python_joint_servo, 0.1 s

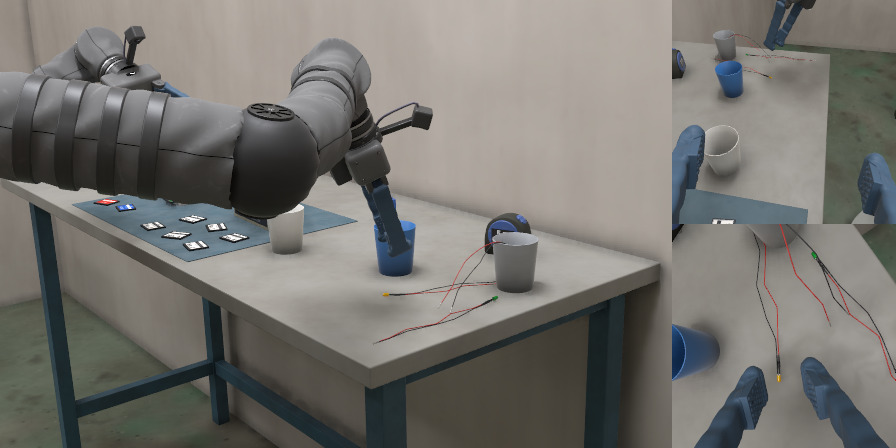R joints 76 25 -77 89 -148 96 44, 656 -60 949, 39 13 -91, -14 -97 -19, 29. L joints 1 57 21 111 -95 96 -88, 457 341 1065, 35 -81 -46, -94 -32 -15, 124. Camera 141 -1103 1296, 37 89 -27, 92 -39 -4
right.servo_j([1.332, 0.436, -1.335, 1.555, -2.585, 1.671, 0.760])
right.gripper.move(0.029)
left.servo_j([0.016, 1.000, 0.375, 1.937, -1.664, 1.680, -1.530])
left.gripper.move(0.124)

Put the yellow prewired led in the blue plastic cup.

right.servo_j([1.352, 0.372, -1.358, 1.443, -2.538, 1.718, 0.713])
right.gripper.move(0.017)
